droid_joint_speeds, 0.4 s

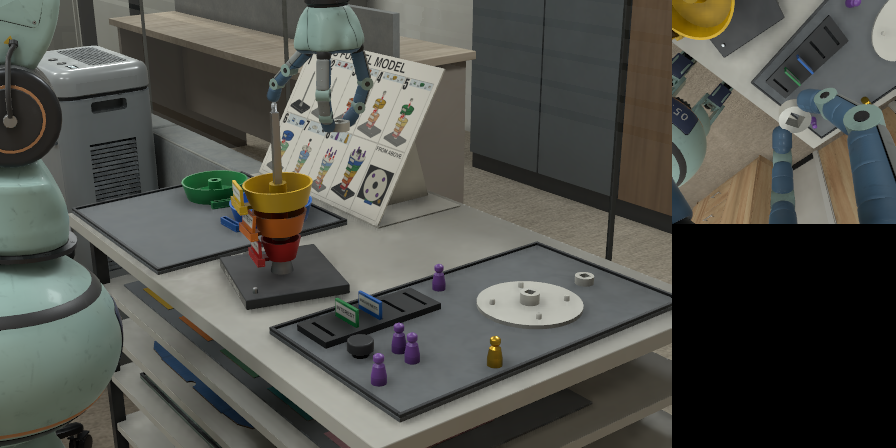R joints 14 2 114 1 55 60, 377 -96 1067, 1 -2 -100, 27 -96 2, 87, tips 0 -111 126, 20 9 149, -19 9 148. Torso joints 275. Base. Camera -327 -1188 1389, 51 79 -34, 83 -55 -3

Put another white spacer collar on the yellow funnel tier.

[-0.67, -0.23, 0.01, -0.13, 0.21, 1.82, 0.49, 0.000, 0.000, 0.000, 0.000, 0.000, 0.000, 0.000, 0.000, 0.000, 0.000, 0.000, 0.000, 0.000]
